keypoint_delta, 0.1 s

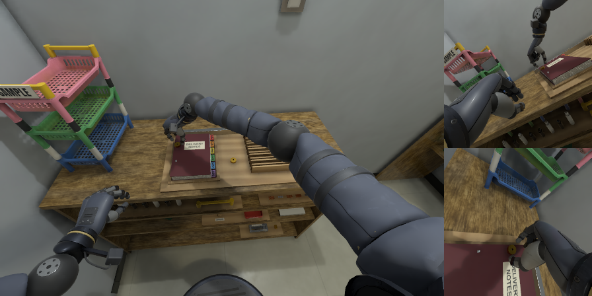R -184 530 512, 0 100 0, -91 0 42, 21, tips 15 22 125, 15 71 126, 6 44 73, -10 40 66, -22 40 59. L -292 510 241, 7 82 57, 7 56 -82, 8, tips 15 -35 124, 21 -58 126, 4 -58 125, -12 -59 122, -28 -61 109. Base. Head -8 48. Camera 612, 0 75 66, 100 0 0

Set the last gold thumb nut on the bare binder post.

R528478494503500498495500501t500500500i500500500m500499500r500500500l501499501 L500500500t500500500i500501499m500500500r500499500l500500500 B500500500 E500499
